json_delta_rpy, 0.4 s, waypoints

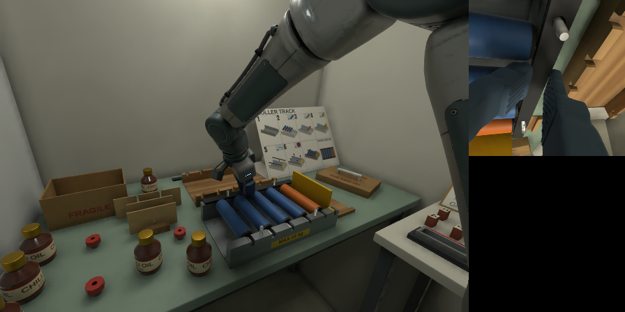R 594 -82 69, 28 -39 -88, 95 -2 31, 17. Base. Camera 117 223 377, 82 -46 -34, -48 -88 3

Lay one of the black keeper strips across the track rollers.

{"arm": {"position": {"x": 0.3, "y": 0.0, "z": -4.7}, "grip": 0.13}}
